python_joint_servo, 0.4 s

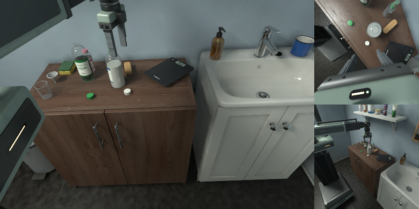R joints -73 130 0 -90 -87, 241 622 234, 0 0 -100, 35 94 1, 72. Torso joints 790. Camera 389 -64 587, -1 72 -69, 100 -2 -4
arm.servo_j([-1.274, 0.130, -0.003, -1.566, -1.514])
arm.gripper.move(0.072)
torso.move(0.790)

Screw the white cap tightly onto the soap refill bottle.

arm.servo_j([-1.273, 0.130, -0.002, -1.565, -1.514])
torso.move(0.754)
